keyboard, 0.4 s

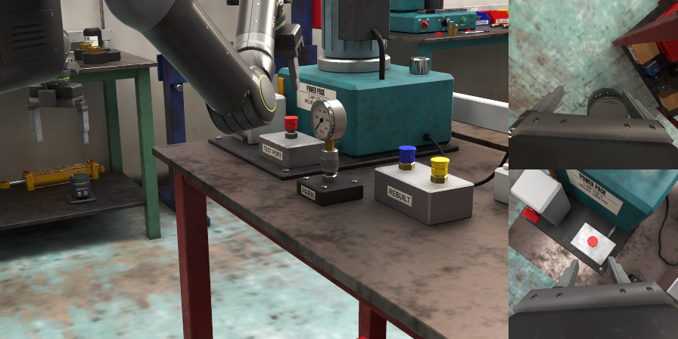R 45 220 1414, 17 91 37, 92 -1 -39, 55. L -445 353 1566, 0 100 0, 95 0 -32, 110. Camera 405, -1 27 96, 100 3 0

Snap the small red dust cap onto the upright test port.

esc
